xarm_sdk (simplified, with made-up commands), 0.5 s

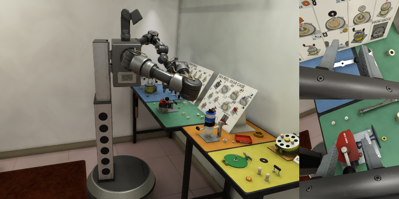R 338 -77 161, -1 69 -73, 100 1 0, 43. L 513 235 177, 67 -24 -71, -34 -94 0, 38. Base. Camera -48 -1564 642, 16 93 -34, 99 -16 2
right.set_servo_cartesian([337.9, -77.0, 161.1, 179.9, -43.5, 90.8])
right.set_gripper_position(336)
left.set_servo_cartesian([512.9, 235.5, 177.5, 179.9, -45.1, -19.9])
left.set_gripper_position(293)
base.move(0.0, 0.0, 0.0)

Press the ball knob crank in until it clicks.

right.set_servo_cartesian([379.0, -111.5, 168.3, 179.9, -43.9, 74.4])
right.set_gripper_position(462)
left.set_servo_cartesian([513.1, 235.6, 177.1, 179.9, -45.1, -19.8])
